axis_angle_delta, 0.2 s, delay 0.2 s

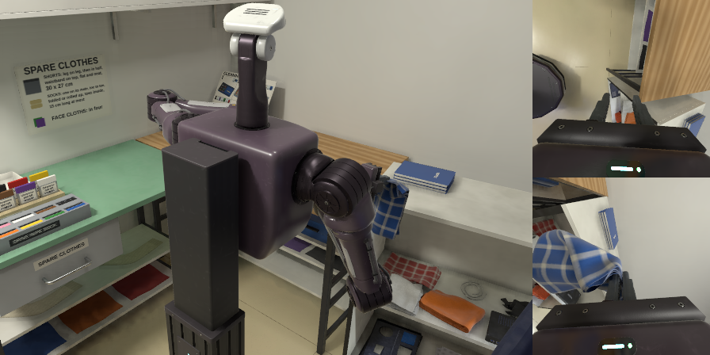R 564 -125 1052, 96 -17 -21, 21 -4 98, 5. L 446 238 971, 42 1 -91, 91 0 42, 41. Base. Camera -661 -616 1661, 71 56 -43, 63 -78 2

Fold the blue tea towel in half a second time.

right position: 0.0 0.5 0.1; rotation: -0.98 -0.05 -0.19 0.3; gripper: 0.4
left position: 0.0 0.4 -0.1; rotation: -0.99 0.11 0.09 0.1
base: 0.4 7.5 -0.7
